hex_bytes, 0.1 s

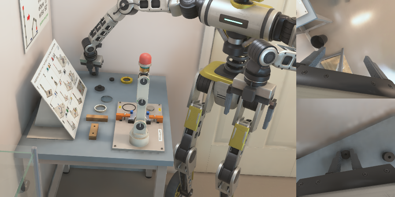R -223 916 1774, 8 92 39, 98 0 -19, 25. L 336 583 905, 0 100 0, 84 0 -55, 110. Base. Camera 936, 4 51 86, 100 -8 0

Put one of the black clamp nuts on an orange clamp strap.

8028007F9800800800E34800800800800800800000800800800
